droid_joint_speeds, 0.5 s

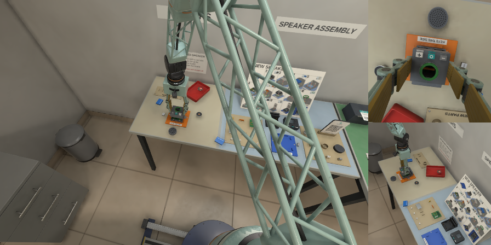R joints -32 56 101 0 23 32, 702 422 90, 0 0 -100, 0 100 0, 76. Torso joints 282. Base. Camera 51 226 901, 57 13 -81, 23 -97 0

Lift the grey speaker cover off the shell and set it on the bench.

[-0.21, -0.03, 0.02, 0.00, 0.01, 0.20, 0.64, 0.000, 0.000, 0.000, 0.000]
